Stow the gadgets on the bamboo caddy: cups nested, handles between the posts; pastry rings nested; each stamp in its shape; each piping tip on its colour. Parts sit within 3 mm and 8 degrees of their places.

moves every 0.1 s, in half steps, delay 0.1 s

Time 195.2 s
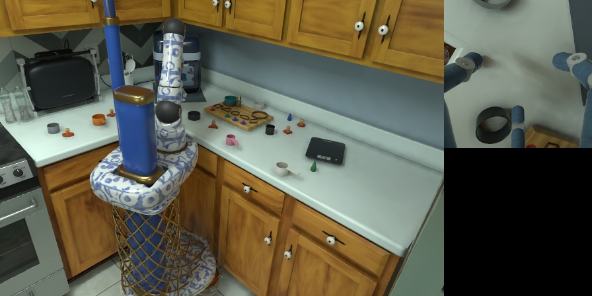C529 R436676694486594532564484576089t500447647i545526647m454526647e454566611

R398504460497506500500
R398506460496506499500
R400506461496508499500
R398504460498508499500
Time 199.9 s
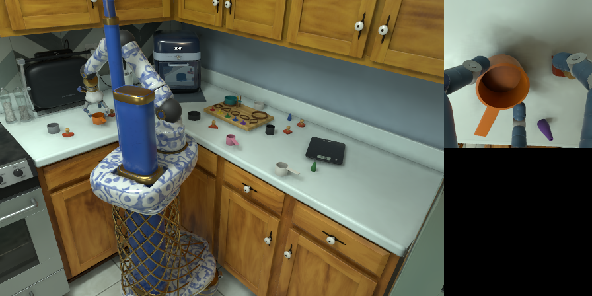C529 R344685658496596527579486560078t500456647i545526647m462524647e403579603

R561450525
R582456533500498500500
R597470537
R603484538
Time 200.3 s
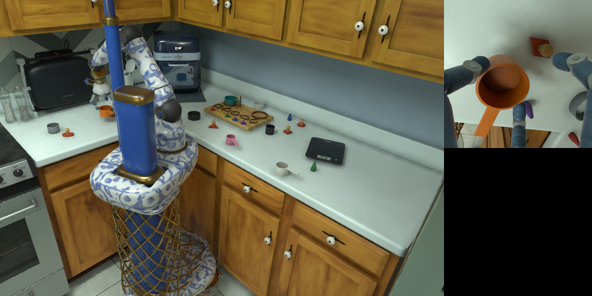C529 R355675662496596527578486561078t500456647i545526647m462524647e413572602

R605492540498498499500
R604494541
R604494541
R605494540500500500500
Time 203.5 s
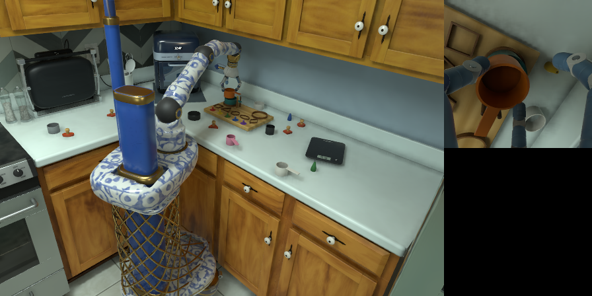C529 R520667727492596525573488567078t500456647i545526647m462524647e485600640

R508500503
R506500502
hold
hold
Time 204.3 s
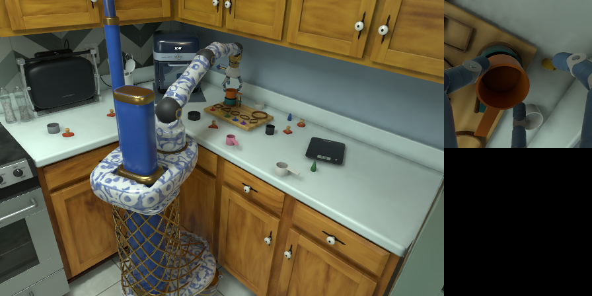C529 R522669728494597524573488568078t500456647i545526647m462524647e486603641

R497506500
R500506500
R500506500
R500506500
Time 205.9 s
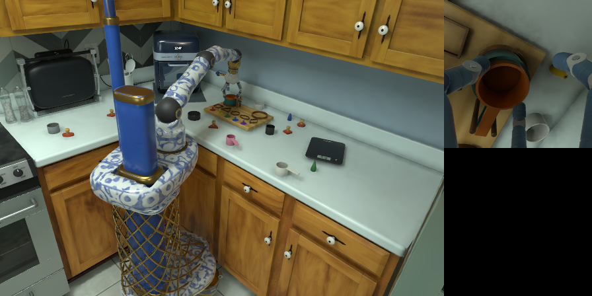C529 R522678728495597523573488568078t500456647i545526647m462524647e486606643

Rt500490500m494504500
Rt500493500m494503500
Rt500498500
Rt500501500m497500500
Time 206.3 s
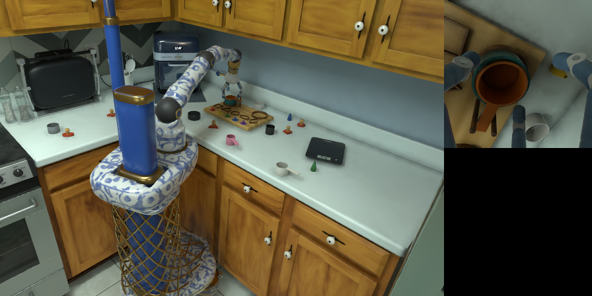C529 R522678728495597523573488568091t500444647i545526647m455528647e486606643

hold
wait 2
R500488497t500505500i496498500m504497500
R501474496
R504462481t500505500i496498500m504497500
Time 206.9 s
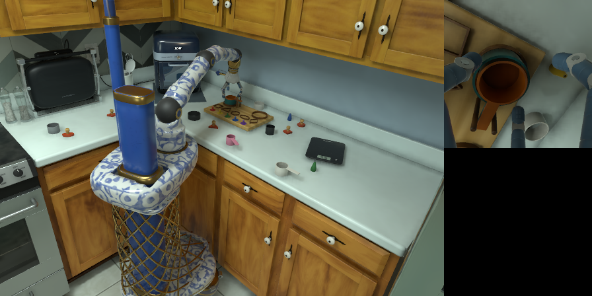C529 R522676728495597523573488568087t500448647i544525647m455526647e486605642

R511462461502498501500t500501500i499500500m501499500
R518468431500496503500t500504499i495497499m506497499
R526478407500494503500t500502500i499499500m502499500
R530490395502492501500t500503500i496498500m504498500
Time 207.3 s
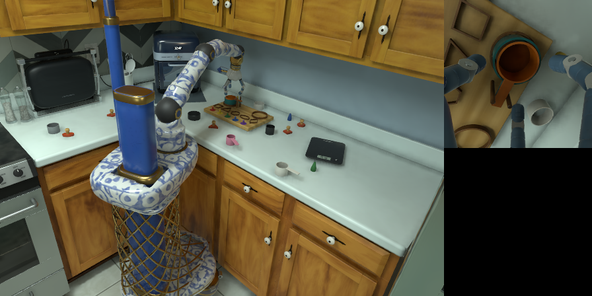C529 R525669718493597524571488569078t500452646i540523646m459524646e486596636

R530500391502492501500t500501500i501501500m499500500
R532506389500494503500
R532508389500494503500i502501500
R532508389500492503500
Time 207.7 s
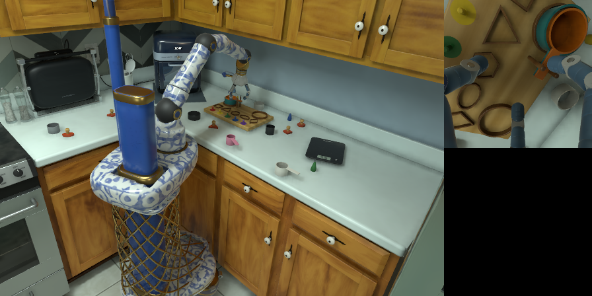C529 R531669695491596526568487572077t500454646i540523647m459523646e487582621

R530508391500492503500
R532508392500492503500
R532508392500494503500
R532508389500494503500
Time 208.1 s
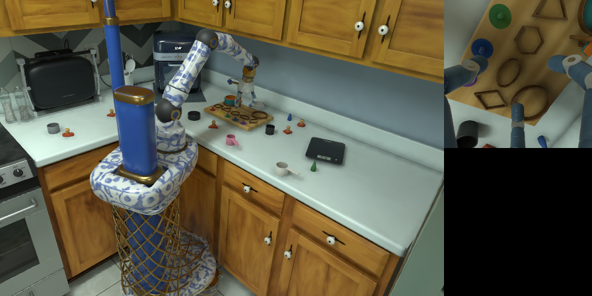C529 R538671672489596527564486575077t500454646i540524647m459523646e489575608

R532508389502494501500
R530508391502492501500
R530508391500492503500
R532508392500494503500
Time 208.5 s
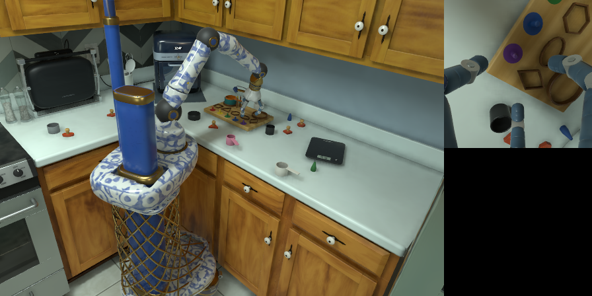C529 R544673649487595528561485578077t500454646i540524647m459523646e490572598

R532508392502494501500
R530508391502494501500
R530508391502494501500
R532508392500494503500
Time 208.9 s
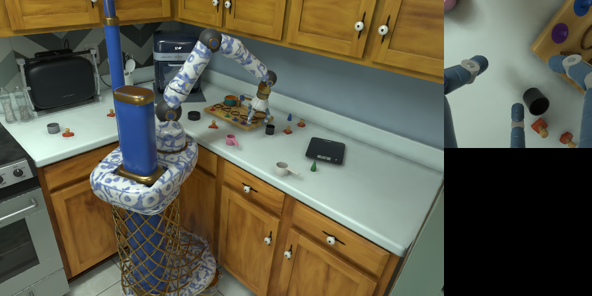C529 R551674626485594530557484580077t500454646i540524647m459523646e493571589

R532508392500492503500
R532508392503492502500
R530508391503494502500
R530508391502494501500
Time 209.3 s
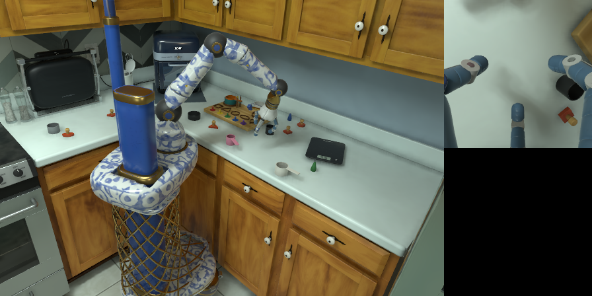C529 R557676603482593531553483583077t500454646i540524647m459523646e499574581

R532508392502494501500
R532508392502494501500
R533508390502494501500
R530508391503494500500
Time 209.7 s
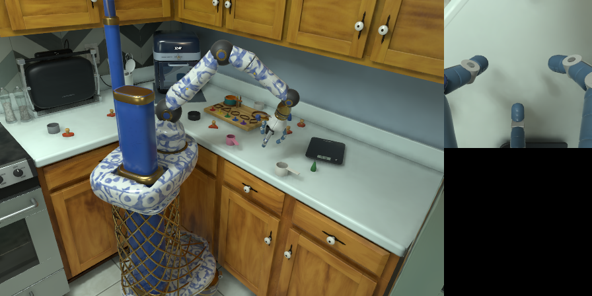C529 R564678580479593532550482585077t500454646i540524647m459523646e505579572

R531508394503494500500
R529506400502494501500
R526506410502496501500
R518506434503498500500
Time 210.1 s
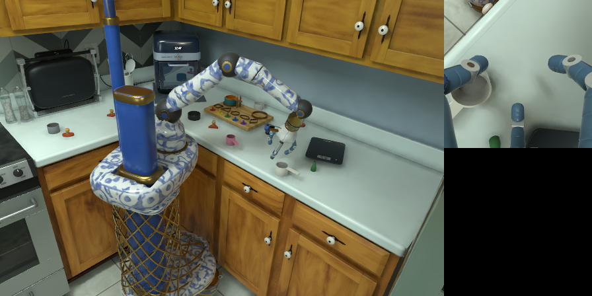C529 R570679559477592533546481587077t500454646i540524647m459523646e512587562

R510504460501498498500
R505500484500498500500
R502500497
hold
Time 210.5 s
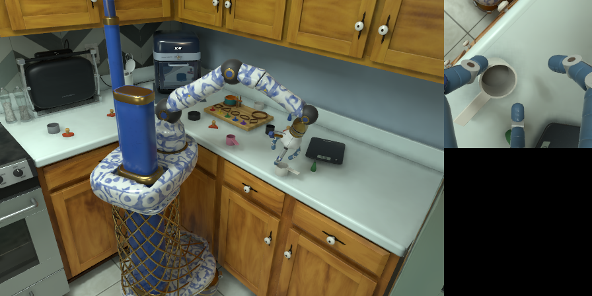C529 R572680551476591534545480587077t500454646i540524647m459523646e516592557

R500500500
hold
R501504498
R503512500
R503524500
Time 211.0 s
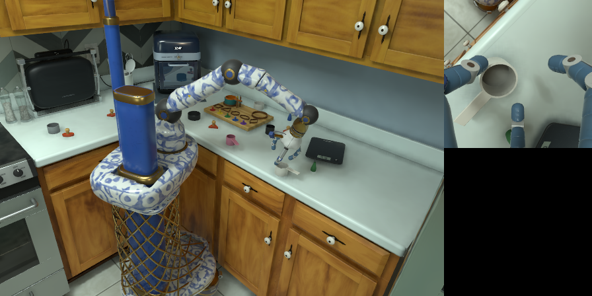C529 R572680551477591533545480587077t500454646i540524647m459523646e516592557

R500530500
R500526500
R500518500
hold
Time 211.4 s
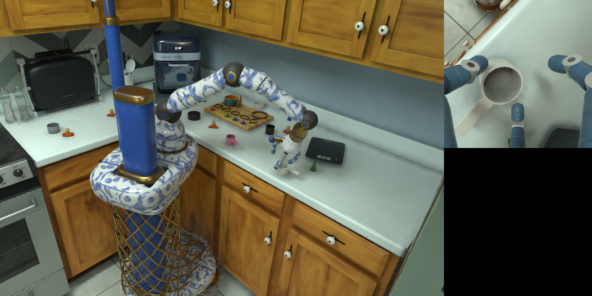C529 R573686551476591533545480587077t500454646i540524647m459523646e517595556

R500502500
hold
R500500500
Rt500506500m504498500
hold
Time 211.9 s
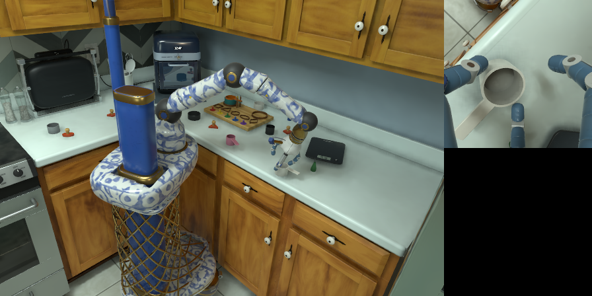C529 R573687551476591533545480587077t500454646i540524647m459523646e518595556

Rt500506500m504498500
Rm504498500
Rm504498500
hold
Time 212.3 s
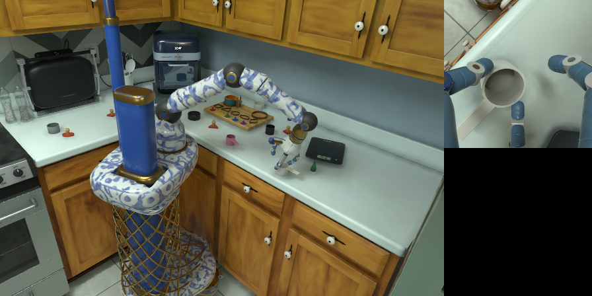C529 R573687551477591533545480587070t500460646i540524647m464521646e518595556

Rm504498500
Rt500501501m503498501
hold
Rt500502501m502497501
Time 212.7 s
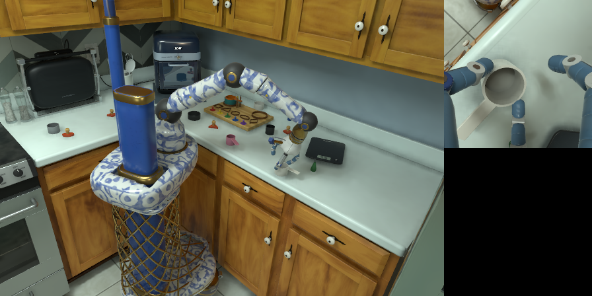C529 R573687551477591533545480587068t500460647i540524647m466520647e518595556

Rm503495500
Rt500502500m505494499
Rt500502499
R500498500
R500488500
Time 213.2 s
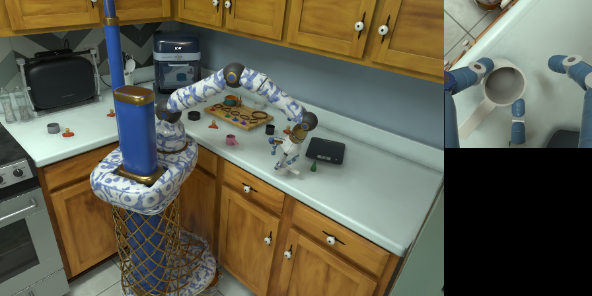C529 R573687551477591533545480587067t500460647i540524647m467520648e518595556

R498476503
R493464517
R490454535
R483450557500498500500
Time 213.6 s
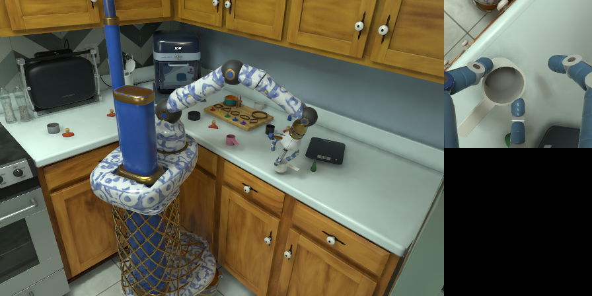C529 R572681553477591533545480587067t500459647i540524647m467519648e516593557

R478452578
R471464593
R469478599
R470486602
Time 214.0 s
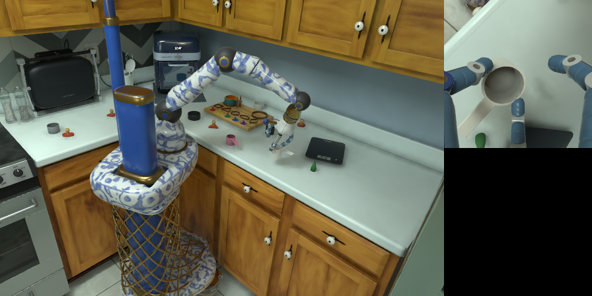C529 R567673570477592533544480587067t500459647i540524647m467519648e509583565

R469490604
R469490604
R470490605
R470488605500500500500
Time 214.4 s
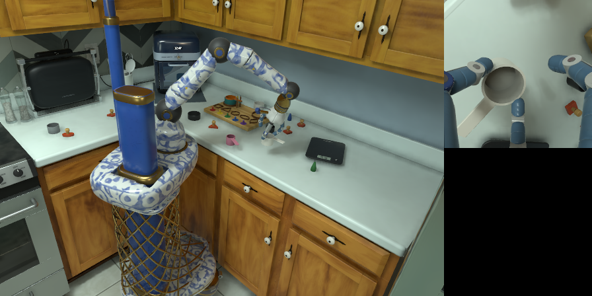C529 R561670592477591533544480587067t500459647i540524647m467519648e503577574

R469490604
R469490604
R469488604
R469488604
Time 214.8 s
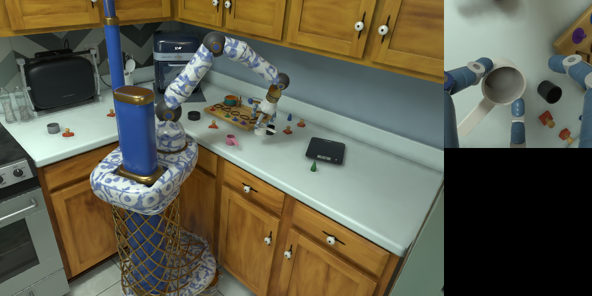C529 R554668613477592532544480588067t500459647i540524647m467519648e498573581

R469490604
R470490602
R470490602
R469488604
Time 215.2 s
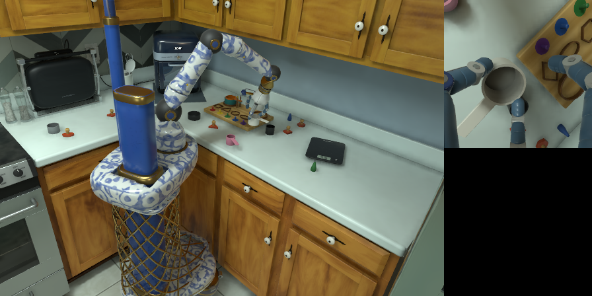C529 R548666635476592532544480588067t500459647i540524647m467519648e494572588

R470490605
R470490605
R472490603501502498500
R470490602
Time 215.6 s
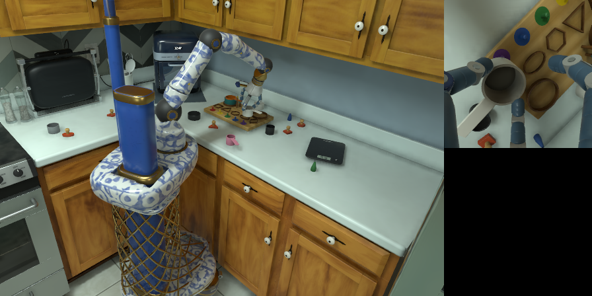C529 R541664660477592532545481587067t500459647i540524647m467519648e493573598

R469490604
R469488604
R469490604
R469490604
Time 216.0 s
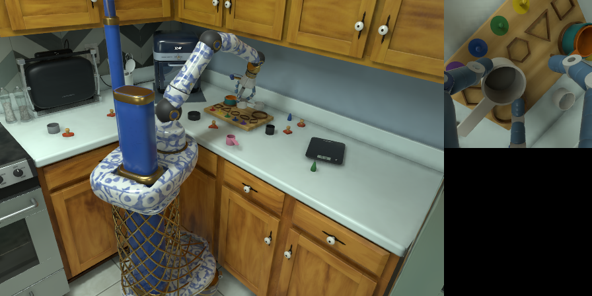C529 R535662679477592532545481587067t500459647i540524647m467519648e493576605

R469490604
R472490603
R472490603
R470496602
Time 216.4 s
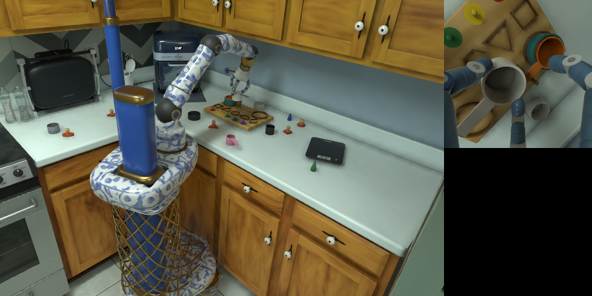C529 R529660701477592532545481587067t500459647i540524647m467519648e493583617

R471504598
R476516584
R482524566
R490522545
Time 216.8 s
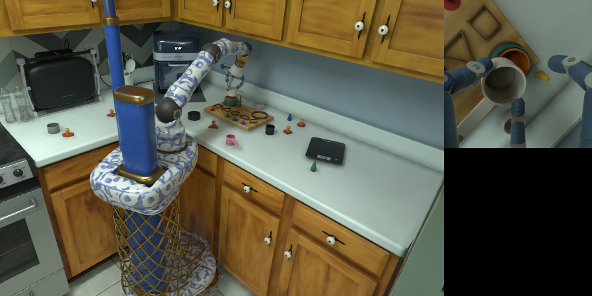C529 R523662720477592532545481587067t500459647i540524647m467519648e493594630

R494516528
R495512516
R497508510
R498502506
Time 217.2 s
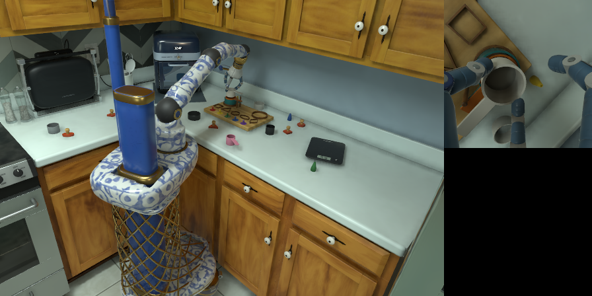C529 R521666725477592532545480587067t500459647i540524647m467519648e493601635

R500502503
hold
hold
hold
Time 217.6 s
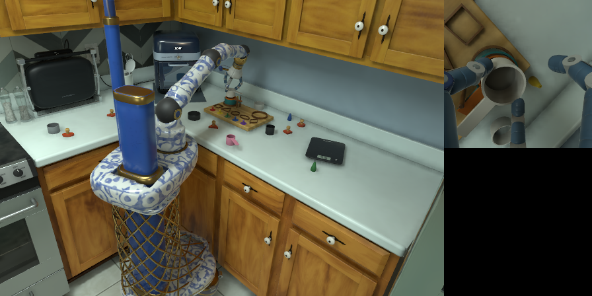C529 R521666726477592533545480587067t500459647i540524647m467519648e493602636

R502502501497504498500
R503506502492506497500
hold
R502504501
R500504500
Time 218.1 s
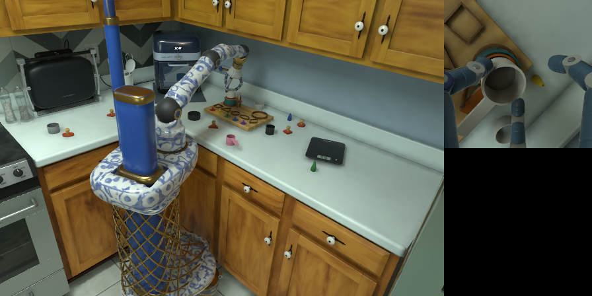C529 R522667726479593530547482587067t500459647i540524647m467519648e492604638

R500506500
R500508500
R500510500
R500516500
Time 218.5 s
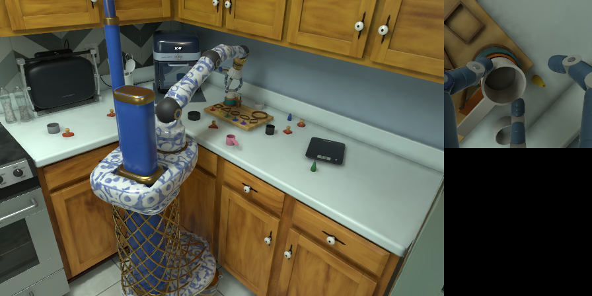C529 R522669727479593530547482587067t500459647i540524647m467519648e493604638

R498522499
R501526498
R501524498
R501518498
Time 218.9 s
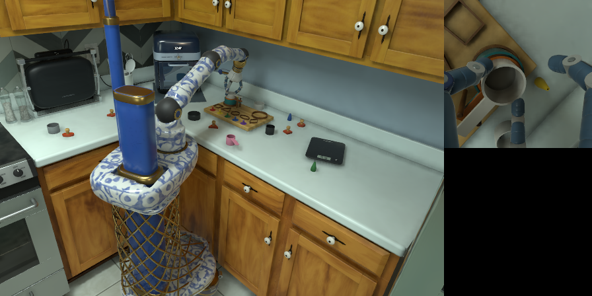C529 R522673726479593530547482587067t500459647i540524647m467519648e493605638

R500510500
hold
hold
hold
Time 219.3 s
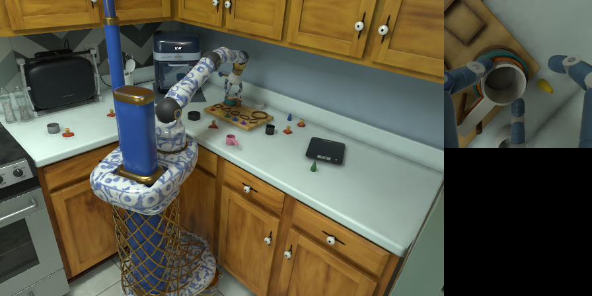C529 R522676726479593530547482587067t500459647i540524647m467519648e493605638

Rt500492500m495503500
Rt500491501m494504501
Rt500490501
Rt500494500m495503500
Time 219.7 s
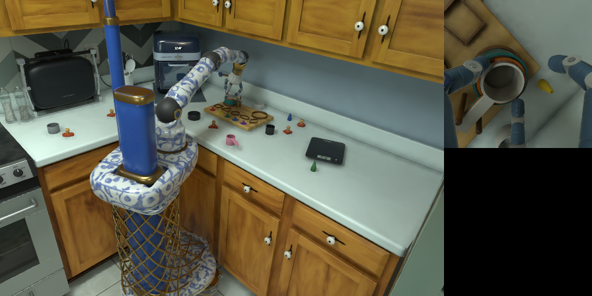C529 R522676726479593530547482587073t500454647i540524647m464521648e493605638

Rt500499499m497501499
Rt500502499m498501499
Rm497501499
hold
hold
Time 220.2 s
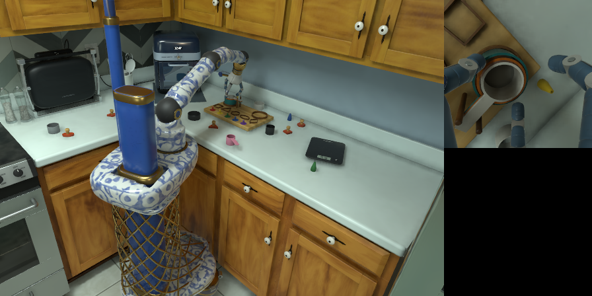C529 R522676726479593530547482587080t500451647i540524647m458524647e493605638

R500488500t500505500i496497500m505498500
R501478496m504498500
R499470484t500505500i496497500m505498500
R499470467500502500500t500502500i499500500m501499500
R498472442503504500500t500505499i495497499m506497499
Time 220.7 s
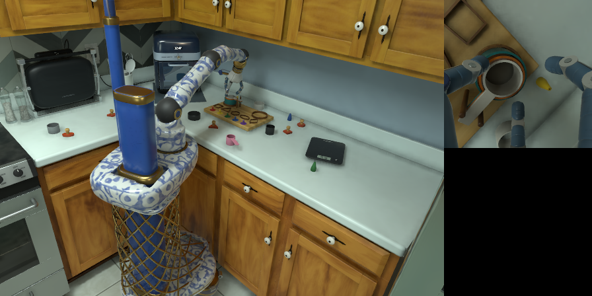C529 R522672725479593530547482587072t500455647i537521647m462522647e493603637

R499480417504504501500t500503500i499500500m502499500
R498488402503504502500t500503499i496498499m504498499
R498498394503506502500t500501500i501501500m499500500
R499506393503506502500
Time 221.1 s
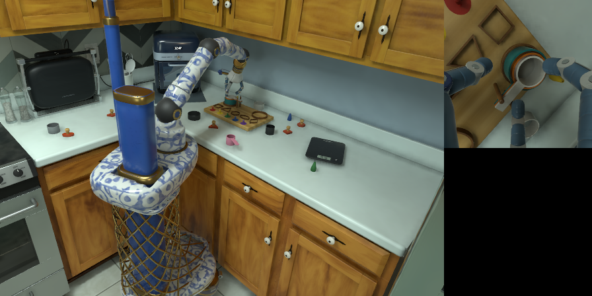C529 R522668710480592534550480584065t500459647i535520646m465520647e491586624

R498510392503506502500m499500500
R498514392502506504500
R499516393502506504500t500499500
R499516393502504504500
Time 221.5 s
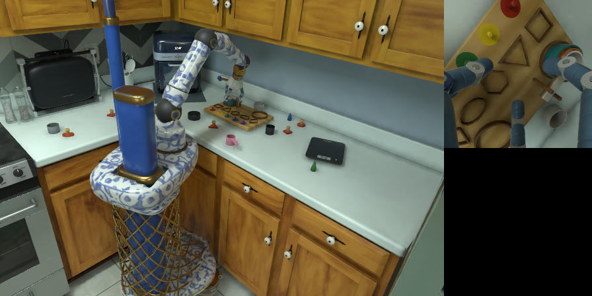C529 R521670688481590538554477581065t500460646i535521646m465520647e487574608

R498514394502504504500
R498514394502506504500
R499514393503506502500
R501514394503506502500
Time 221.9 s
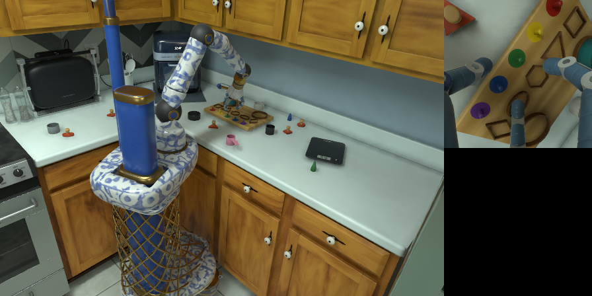C529 R521673665481589542558476578066t500459646i535521646m465520647e484568595

R498516394502506504500
R498516394502504504500
R498514394502504504500
R501514394503506502500
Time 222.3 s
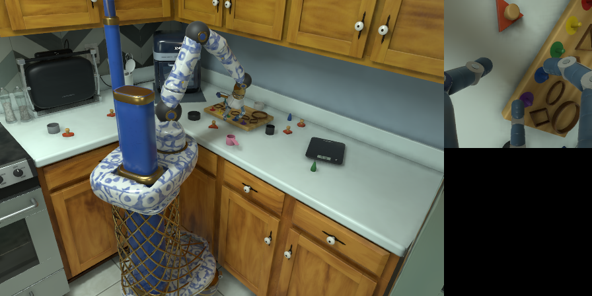C529 R520676643481587545562475575066t500459646i535521646m465520647e480564586

R500514396503506502500
R501514404502504504500
R502512417502504504500
R499508440
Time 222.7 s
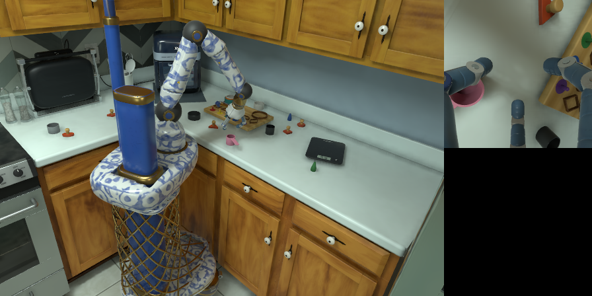C529 R520678622482585549565473571066t500459646i535521646m465520647e479563580

R500506463
R500502483499500502500
hold
hold
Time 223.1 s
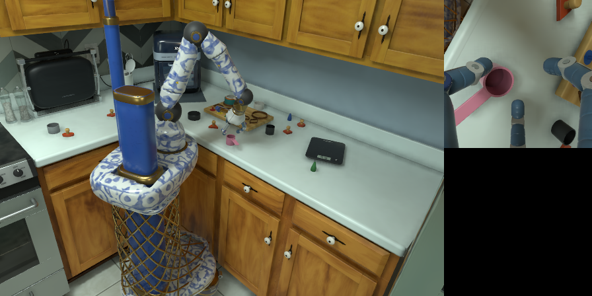C529 R520680613482585550566473570066t500459646i535521646m465520647e479564577

hold
R502512501
R503526500
R503532500
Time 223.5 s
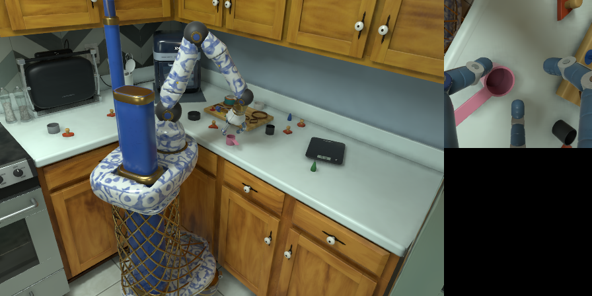C529 R520681612481585549566474570066t500459646i535521646m465520647e480564577

R500528500500502500500
R500516500
R498506499
hold
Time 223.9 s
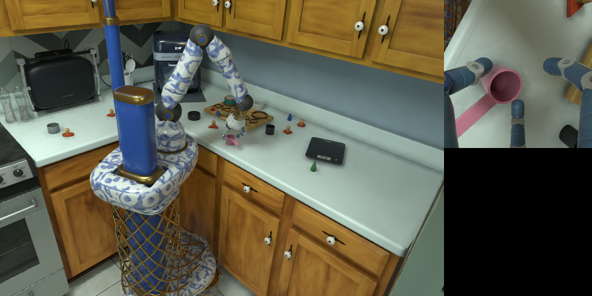C529 R520686612482585550567474570066t500459646i535521646m465520647e485566577

hold
Rt500506500m504498500
hold
Rt500506500
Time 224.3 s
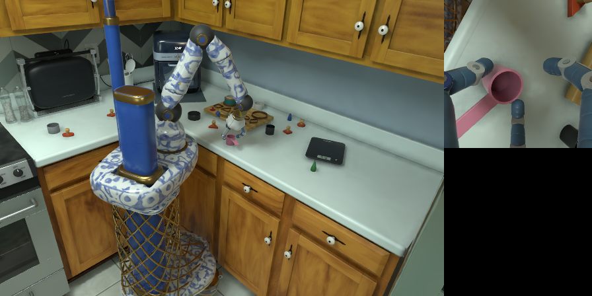C529 R520686612482585550567474570063t500462646i535521646m466519647e485566577

Rm503498500
Rm503498500
Rm503498500
Rm503498500
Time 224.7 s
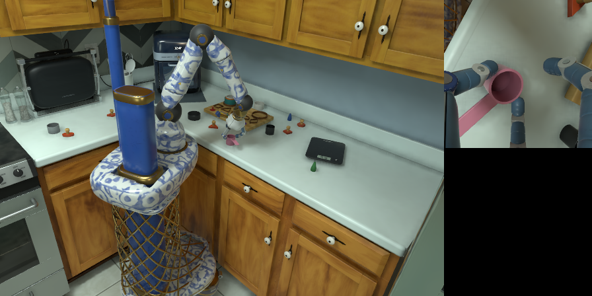C529 R520686612482585550567474570058t500465646i535521646m470517647e485566577

Rt500501500
Rt500502500m503499501
Rt500503501
Rm503498500
